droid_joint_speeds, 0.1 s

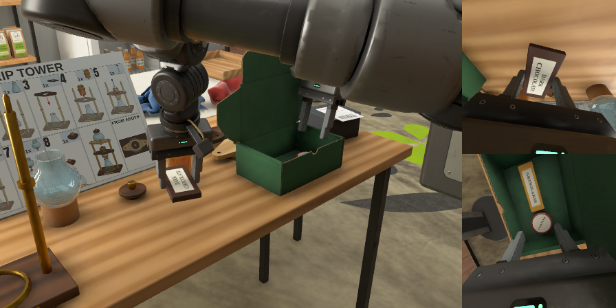R joints 100 24 -112 101 -56 9 -98, 524 -114 92, -1 26 -97, 100 -7 -3, 61. L joints 105 40 -120 111 -57 -7 -44, 544 268 88, 24 -9 -97, 37 93 1, 55. Torso joints 683. Base. Camera -74 674 476, 68 -60 -42, -66 -75 -1

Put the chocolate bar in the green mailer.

[0.21, 0.49, 0.14, 0.36, -0.19, 0.27, 0.64, 0.47, 0.30, -0.34, -0.03, 0.13, 0.09, 0.30, -0.24, 0.55, 0.000, 0.000, 0.000, 0.00]
